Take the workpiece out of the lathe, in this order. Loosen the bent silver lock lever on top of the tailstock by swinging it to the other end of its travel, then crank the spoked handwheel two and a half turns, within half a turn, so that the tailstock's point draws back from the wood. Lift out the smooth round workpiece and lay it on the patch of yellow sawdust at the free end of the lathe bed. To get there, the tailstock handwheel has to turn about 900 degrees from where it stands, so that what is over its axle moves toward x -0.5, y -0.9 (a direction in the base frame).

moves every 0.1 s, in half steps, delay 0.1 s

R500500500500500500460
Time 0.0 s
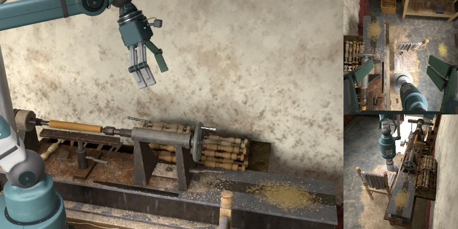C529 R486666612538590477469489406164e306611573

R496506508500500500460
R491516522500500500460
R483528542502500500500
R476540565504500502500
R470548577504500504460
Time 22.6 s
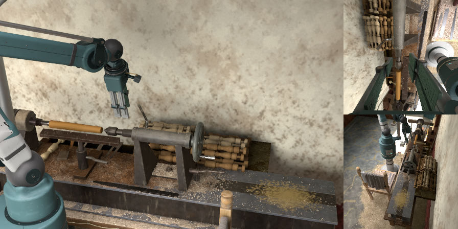C529 R442731684506596527475528407053e327607560

R415506540496498504500
R415504540496498504500
R417506540496500506500
R415506540496500506500
R417508542494498506500
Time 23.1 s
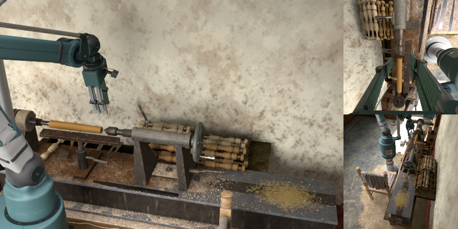C529 R420732696507598521474522406053e337608549

R415508544494498506500
R413510546494498508500
R411512544492498508500
R415526546490498508500
R421546542490500508500
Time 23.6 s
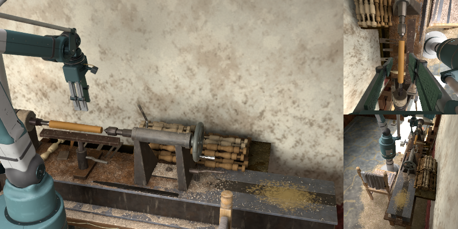C529 R396736708506599512475513404053e354604555

R439566536490500508500
R459580525490498508500
R478576515490498508500
R492556506
R500532504496500504500
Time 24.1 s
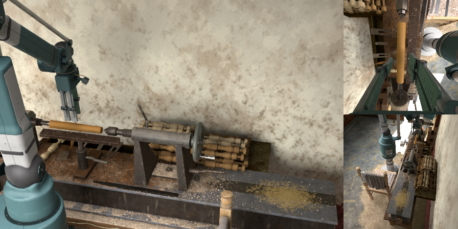C529 R386755714502600504475505403053e361599577

R500512500
hold
hold
hold
R500518502
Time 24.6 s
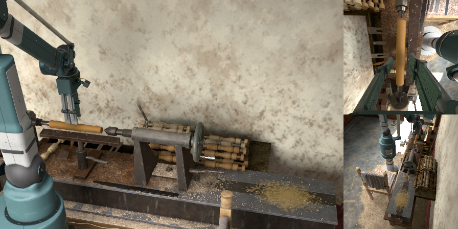C529 R386756714501600503474503403053e362599579

R502534502
R502540504
R500536500
R500530502
R500522500
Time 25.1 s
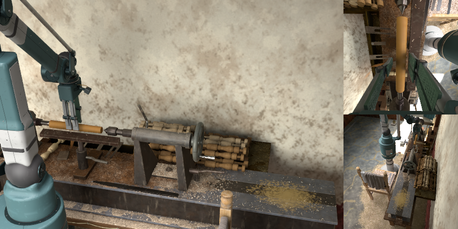C529 R387766714501600503474504403053e363598588

R500512502
R500504500
hold
R500500500500500500460
R500500500500500500460
R500500500500500500460
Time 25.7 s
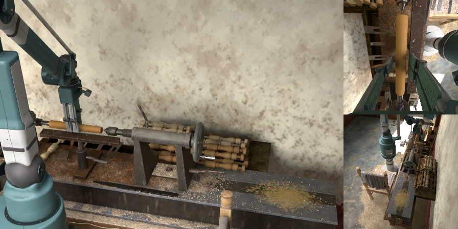C529 R387768714501600503474503403053e363598590

R500500500500500500460
R500500500500500500464
hold
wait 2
R500496500500500498500
R498492500498500494500
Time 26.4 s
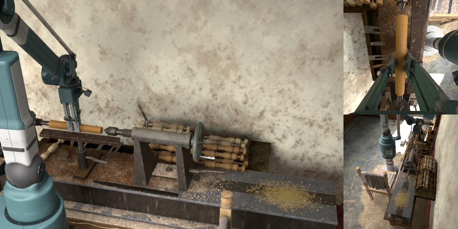C529 R387768715501600503474503403035e363598590

R498488500498500490500
R498486500498500488500
R498484500498500488500
R498484502498500488500
R504486500498500490500
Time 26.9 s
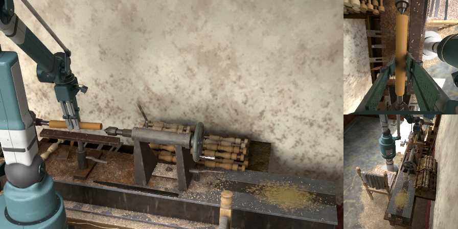C529 R386764714512599501475504403035e364598588

R510486498498500492500
R522478493500500496500
R530466489504500500500
R531450481510500506500
R523436479518500506500
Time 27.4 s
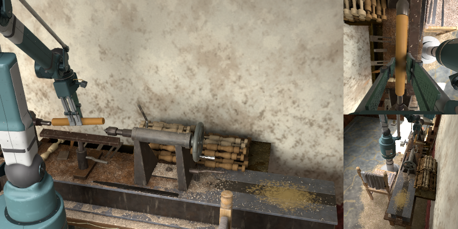C529 R392757713515599501475505403035e362599577

R521428477522498505500
R519426475522498505500
R517430478520500505500
R513444482516500504500
R510462488512500502500
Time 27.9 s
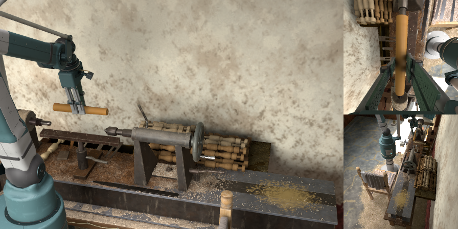C529 R397738706507598519475520405035e351606547

R506482496
R500496500502500500500
R500500502
hold
R504498498
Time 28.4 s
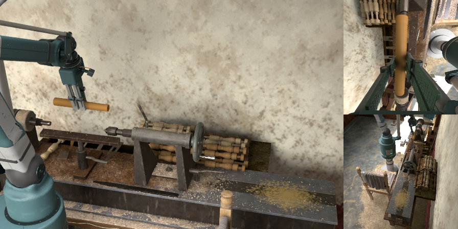C529 R398735705506597523475524406035e349608544

R518498492502500500500
R538498483502500498500
R563498470502500496500
R581496462504502494500
R589496458504502494500
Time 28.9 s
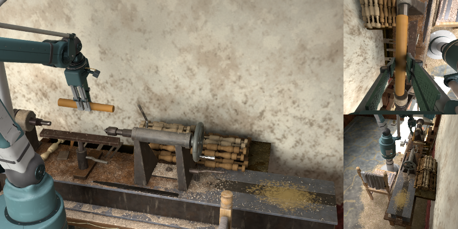C529 R408734700506597525475526407035e339609543

R593498457502502492500
R595498457500504490500
R593496457500504490500
R595498459500502490500
R597498459500502492500
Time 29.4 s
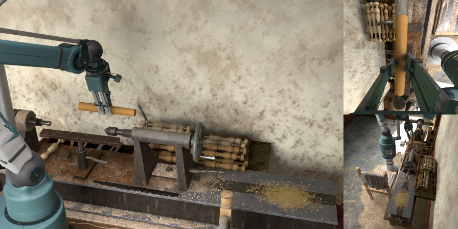C529 R433733688509595530475531408035e326609553

R599498461498504492500
R599498463498504492500
R601498465498504492500
R601498465496502492500
R603498469496502492500
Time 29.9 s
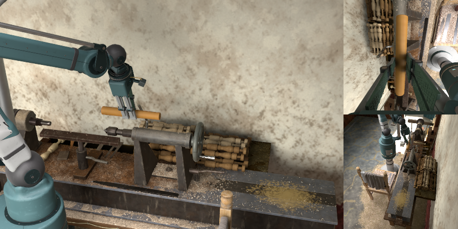C529 R460733678512594532476534409035e329604571

R603498471496504492500
R603500471
R603500473494504494500
R605500475494502492500
R603498477494502492500
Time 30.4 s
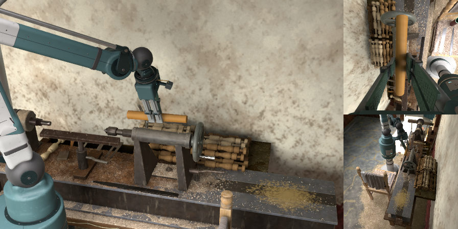C529 R488733669515594530475533409035e345599586

R603498477
R605500479496504494500
R605500477496504494500
R603500477494502494500
R605500477494502492500
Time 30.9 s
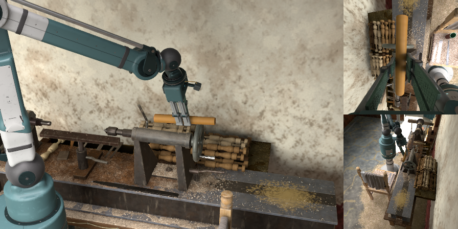C529 R517733662519594527475531408035e366598595

R605500479
R603498479496502494500
R605500479496502494500
R603500479496502494500
R605500477498502492500
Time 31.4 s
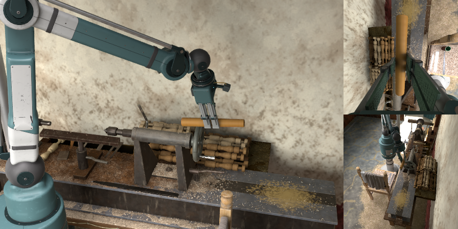C529 R545733655521595524476529407035e389600601

R605500479498502494500
R603504479496504494500
R604514481
R602522483496502496500
R600534485496500498500
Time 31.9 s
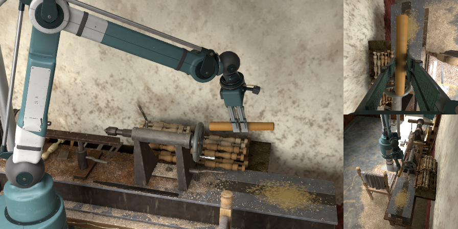C529 R573735649524595521475527407035e412606604

R594544489496500500500
R588556492496500500500
R582568496496500502500
R572578500498500504500
R562584502498500506500
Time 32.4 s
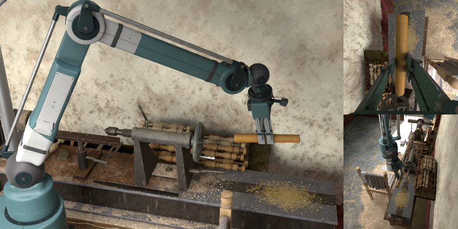C529 R597750646521596518475524406035e439618607

R552588503496498506500
R546594505496498508500
R542596507496498510500
R538594507498498510500
R538594509498498508500
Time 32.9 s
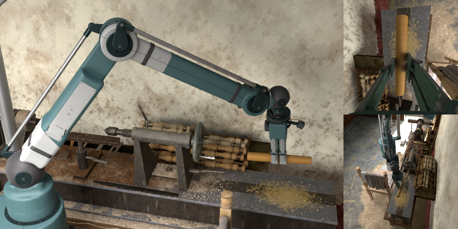C529 R611776647512598517475519405035e462636611

R538594507498498508500
R534598507498498510500
R530596505498500508500
R520584503498500504500
R506570502
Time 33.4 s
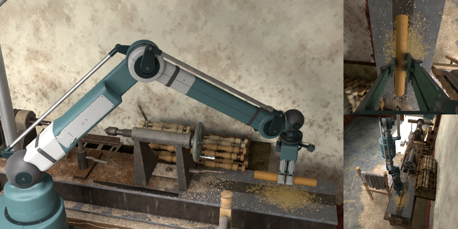C529 R621803648504599516474516405035e480656614

R500550500
R500532500
R500522500
R500520500
R500514500
